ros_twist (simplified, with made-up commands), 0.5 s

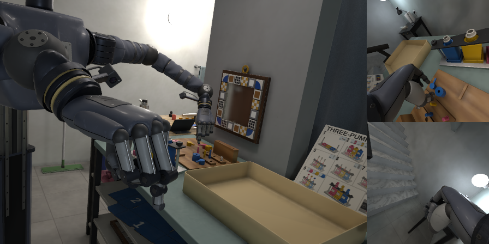R 688 -331 296, 43 1 -90, 90 -1 43, 0, tips 21 44 80, 18 47 124, 6 44 75, -10 40 66, -22 39 60. L 360 551 108, 0 -1 -100, -52 85 -1, 13, tips 15 -27 124, 15 -67 126, 7 -44 74, -10 -40 66, -22 -40 60. Base. Camera 839 -593 456, -43 88 -22, 88 46 12

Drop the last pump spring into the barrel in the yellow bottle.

right_twist: {linear: {x: 0.000, y: 0.000, z: 0.000}, angular: {x: 0.00, y: 0.00, z: 0.00}}
right_gripper: {position: 0.000}
right_thumb: {thumb_x: 0.000, thumb_y: 0.000, thumb_z: 0.000}
right_index: {index_x: 0.000, index_y: 0.000, index_z: 0.000}
right_middle: {middle_x: 0.000, middle_y: 0.000, middle_z: 0.000}
right_ring: {ring_x: 0.000, ring_y: 0.000, ring_z: 0.000}
right_little: {little_x: 0.000, little_y: 0.000, little_z: 0.000}
left_twist: {linear: {x: 0.168, y: 0.113, z: -0.063}, angular: {x: 0.01, y: 0.00, z: 0.34}}
left_gripper: {position: 0.014}
left_thumb: {thumb_x: 0.000, thumb_y: 0.000, thumb_z: 0.000}
left_index: {index_x: 0.000, index_y: 0.000, index_z: 0.000}
left_middle: {middle_x: 0.000, middle_y: 0.000, middle_z: 0.000}
left_ring: {ring_x: 0.000, ring_y: 0.000, ring_z: 0.000}
left_little: {little_x: 0.000, little_y: 0.000, little_z: 0.000}
cmd_vel: {linear: {x: 0.000, y: 0.000}, angular: {z: 0.000}}
